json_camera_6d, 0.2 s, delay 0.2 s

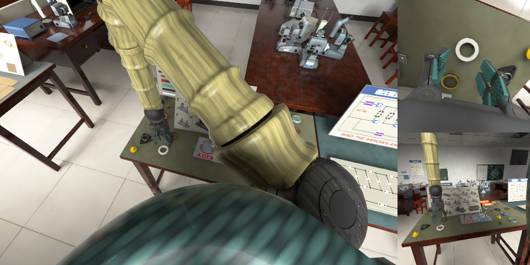R -186 46 939, 0 60 80, -96 -22 16, 66. Base. Head -38 54. Camera 832, 0 -59 -81
{"arm": {"position": [-0.186, 0.046, 0.939], "rotation": [-0.271, 0.774, -0.572, -0.963, -0.216, 0.163], "gripper": 0.066}, "base": [0.000, 0.000, 0.000], "head": [-0.663, 0.937]}

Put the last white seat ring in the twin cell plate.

{"arm": {"position": [-0.187, 0.051, 0.945], "rotation": [-0.271, 0.774, -0.572, -0.963, -0.217, 0.162], "gripper": 0.066}, "base": [0.000, 0.000, 0.000], "head": [-0.663, 0.936]}
